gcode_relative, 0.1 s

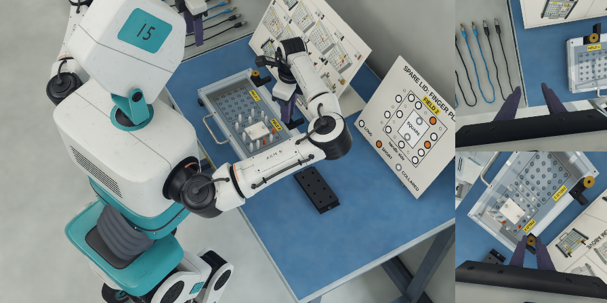R 478 -157 84, 0 0 -100, 97 23 0, 23. L 514 242 128, 0 0 -100, -36 -93 0, 56. Base. Camera -398 -762 1402, 41 40 -82, 66 -75 -4

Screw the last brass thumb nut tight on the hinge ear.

T1 G91 G1 X0.0 Y0.0 Z0.0 A0.0 B0.0 C0.0 S35.0
